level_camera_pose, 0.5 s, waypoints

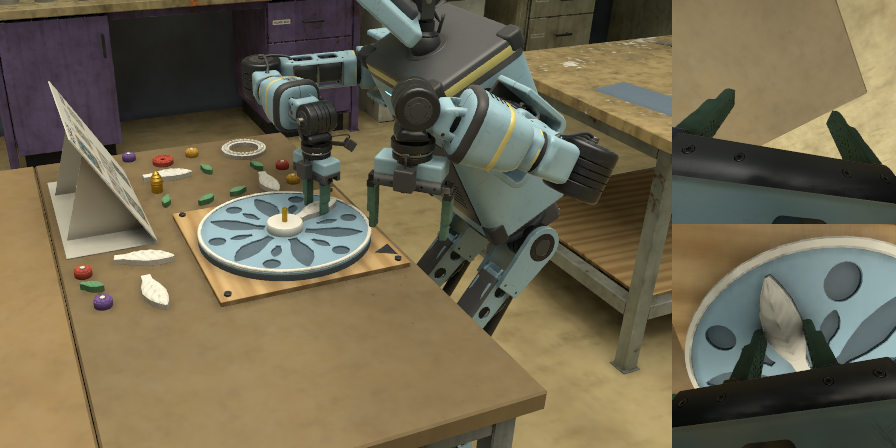R -36 785 1628, 0 100 1, 65 1 -76, 44. L 125 593 1152, 0 100 0, 92 0 -38, 110. Base. Camera 835, 1 46 89, 100 -1 0
R491696657500600501565501424044 L531648538500600500592500462110 B500500500

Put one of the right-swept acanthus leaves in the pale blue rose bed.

R491697657500600500566500424039
